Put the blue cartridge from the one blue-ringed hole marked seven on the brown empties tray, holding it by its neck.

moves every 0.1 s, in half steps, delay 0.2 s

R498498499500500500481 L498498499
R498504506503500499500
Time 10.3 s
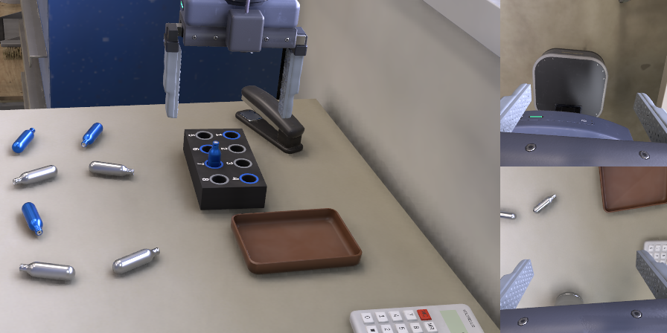C530 R502595439500600500598500519110e441524391 L369603461500600500598500519110e319527403

R499510519509498501462
R499524540517498504500 L498500496
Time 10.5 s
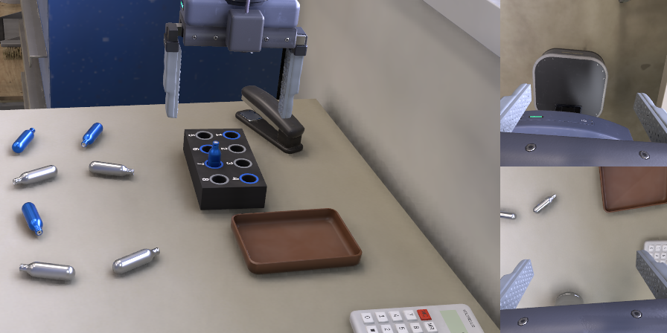C530 R502595439500600500598500519110e441524391 L369602461500600500598500519110e319527403

R499540565523496506460
R499550584529496507467
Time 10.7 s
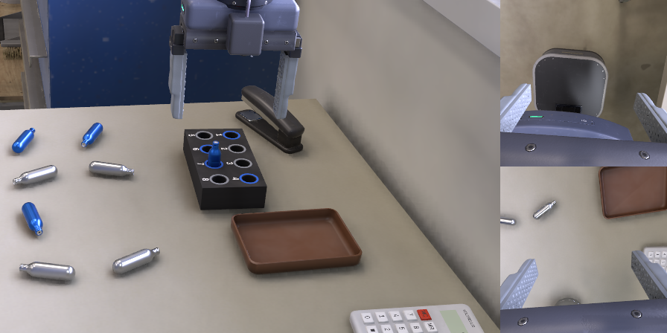C530 R502599445498600508598500520079e442525392 L369603461500600500598500519110e319527403

R500554592534496506463
R501556598536494508500
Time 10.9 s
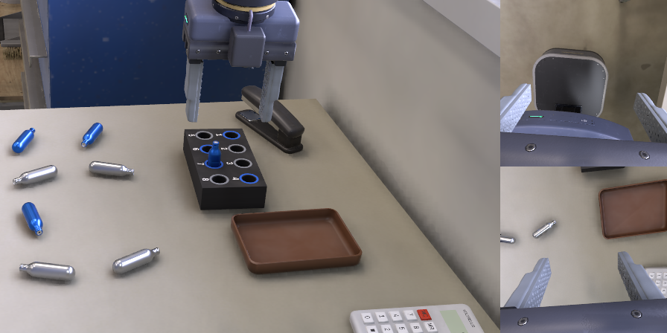C530 R502603452496599515598501522057e445526396 L369603461500600500598500519110e319527403

R500554597536494508500
R500552592536496508500
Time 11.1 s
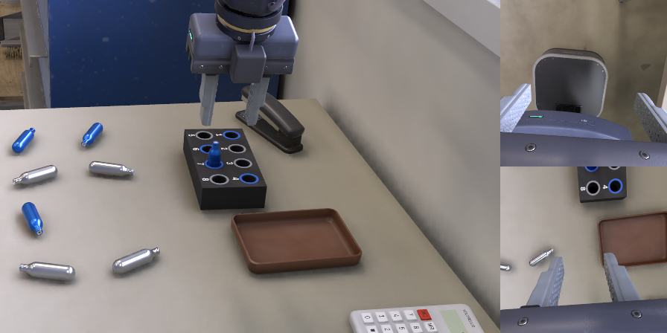C530 R502611465491595531597501524034e449528400 L369603461500600500598500519110e319527403

R501550588534496506500
R501538570528496505500
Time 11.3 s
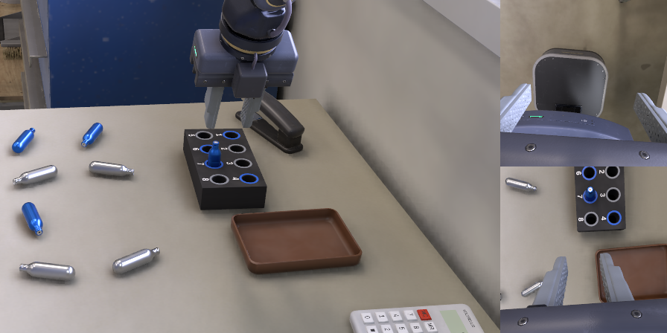C530 R502615473489591539597501526034e453530405 L369603461500600500598500519110e319527403

R500526550519498503500
R499512526512500501500
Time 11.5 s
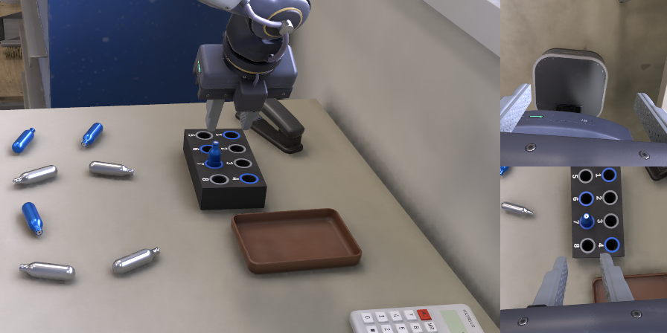C530 R503620481486587548596500527034e457533409 L369603461500600500598500519110e319527403

hold
hold
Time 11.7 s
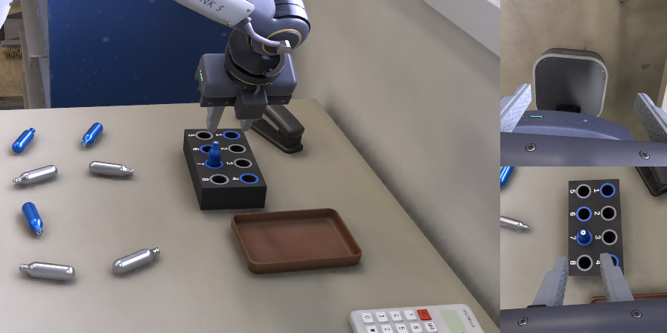C530 R503622484485584552596500527034e458534410 L369603461500600500598500519110e319527403

R498498499
hold
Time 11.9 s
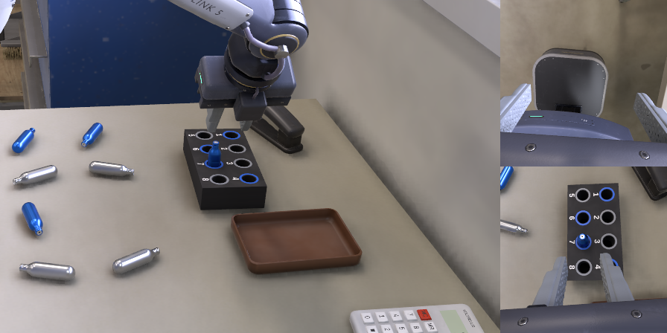C530 R503622485486584552596500527034e458534410 L368603461500600500598500519110e319527403

hold
R497496498
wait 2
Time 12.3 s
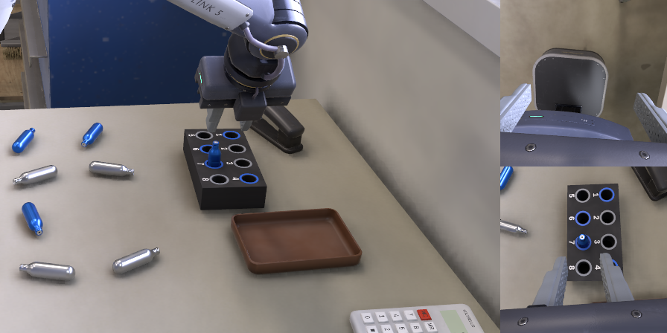C530 R503622485486584552596500527034e458534410 L369603461500600500598500519110e319527403

R498500499502498501500
R497506505506498502500
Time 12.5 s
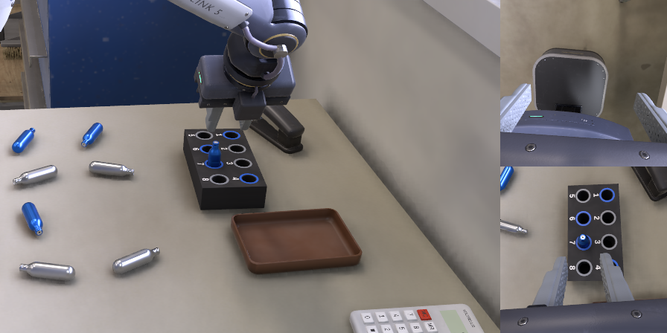C530 R502622485486584552596500527034e458534410 L369603461500600500598500519110e319527403

R494518515512500503500
R488532528520500506500
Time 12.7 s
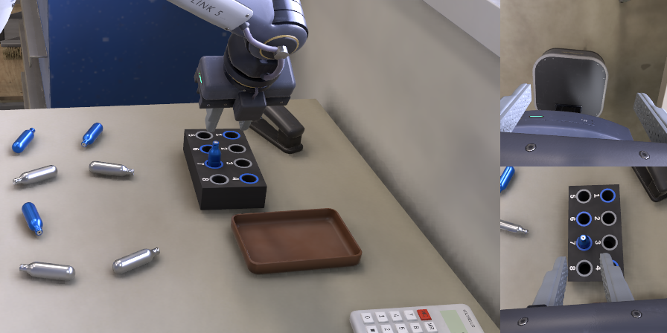C530 R502623485485583554596500528034e459534410 L369603461500600500598500519110e319527403

R486544539526500508500
R488542535522500507500
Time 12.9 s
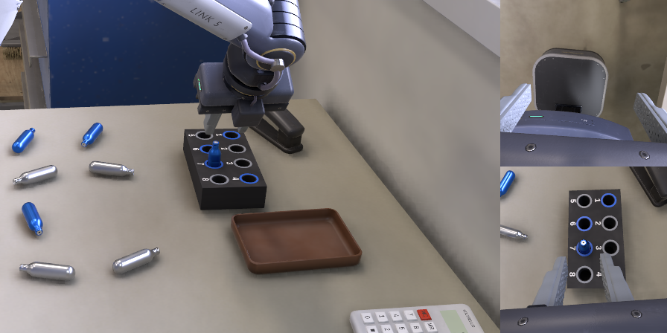C530 R501626489483579559596500528034e461536412 L368603461500600500598500519110e319527403

R491536528514500505500
R493524517509500501500
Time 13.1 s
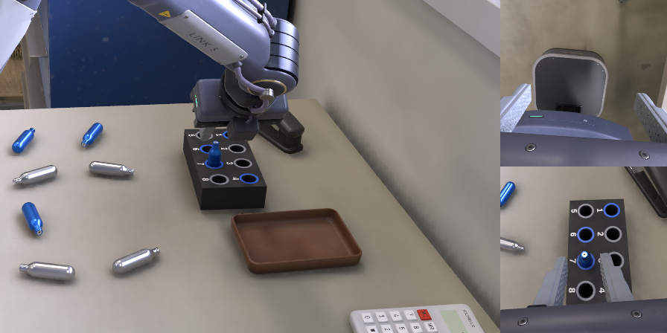C530 R500631493480573565596501528034e465539414 L369603461500600500598500519110e319527403

R494514508
hold
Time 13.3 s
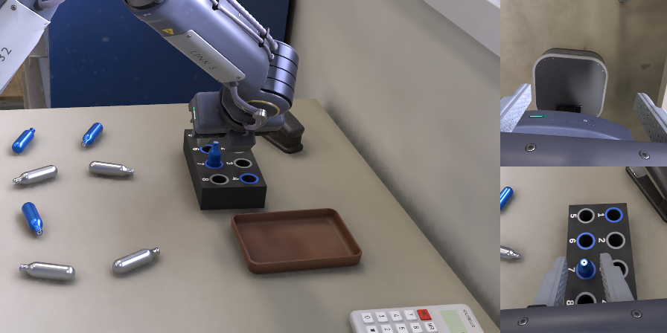C530 R499634495480571568596500528034e467541415 L369603461500600500598500519110e319527403

R498498499
R499498497500500500466
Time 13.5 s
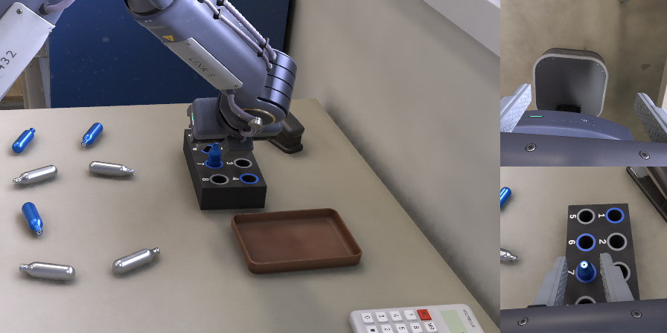C530 R499635495480570568596500528034e468542415 L368603461500600500598500519110e319527403

hold
hold
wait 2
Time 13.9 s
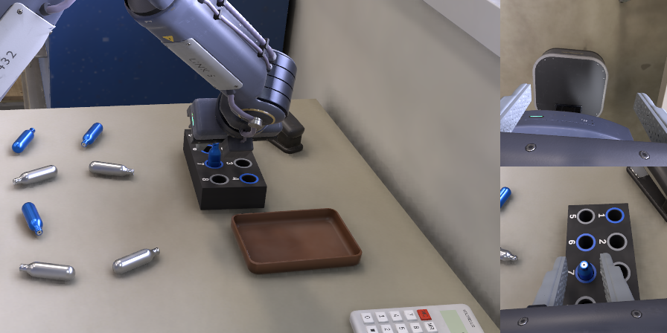C530 R499635495480570568596500528033e468542415 L369603461500600500598500519110e319527403

hold
hold
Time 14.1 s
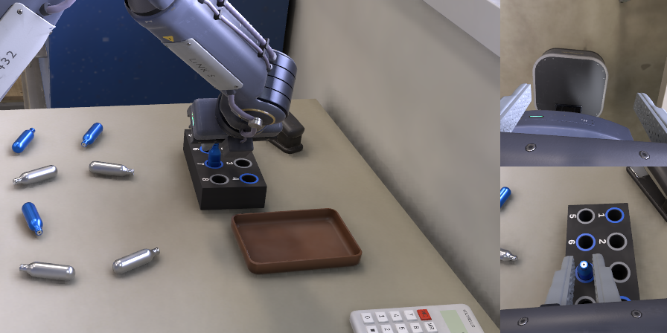C530 R499635495480570568596500528008e468542415 L369603461500600500598500519110e319527403

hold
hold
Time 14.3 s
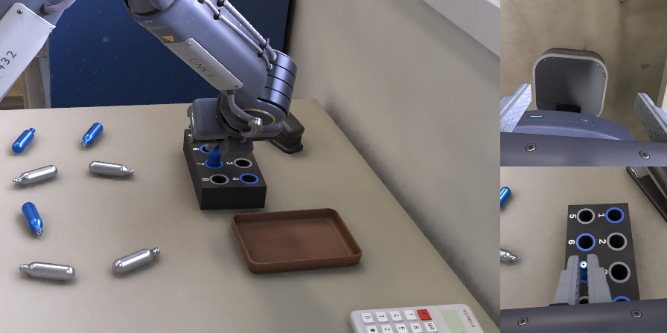C530 R499635495480571568596500528008e468542415 L369603461500600500598500519110e319527403

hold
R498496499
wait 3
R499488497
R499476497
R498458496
